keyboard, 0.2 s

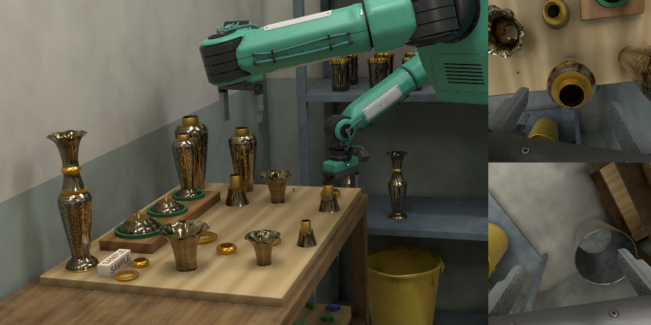R 240 648 2119, 0 100 0, -67 0 -74, 110. L -27 359 1954, -1 100 0, -81 0 59, 95. Base. Camera 1394, -1 24 97, 100 6 0

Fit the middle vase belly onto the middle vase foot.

L> f3
